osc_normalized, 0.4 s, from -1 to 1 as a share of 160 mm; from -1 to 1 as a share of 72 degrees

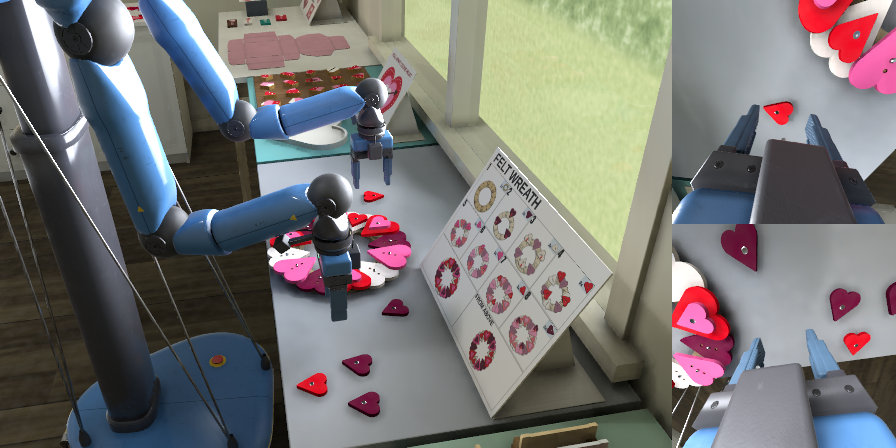R 419 -300 68, 0 0 -100, 10 -99 0, 61. L 539 173 60, -1 -1 -100, -99 -11 1, 68. Base. Camera 392 -1194 795, 3 85 -53, 100 -7 -4

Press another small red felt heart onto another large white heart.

[0.000, 0.000, 0.000, 0.000, 0.000, 0.000, -0.29, 0.046, 0.100, -0.093, -0.002, -0.006, -0.110, -0.44, 0.000, 0.000, 0.000]
